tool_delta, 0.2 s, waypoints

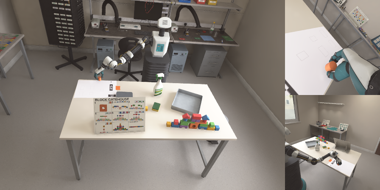R -351 1184 1660, 0 100 0, -92 0 -40, 27, tips 15 23 125, 24 66 126, 6 65 125, -10 40 59, -21 40 54. Base. Camera 1256, 6 63 77, 100 -10 0

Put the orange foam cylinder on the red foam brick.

R500500439500500500485t501511498i499493498m500496498r500501499l500501498 B500500500
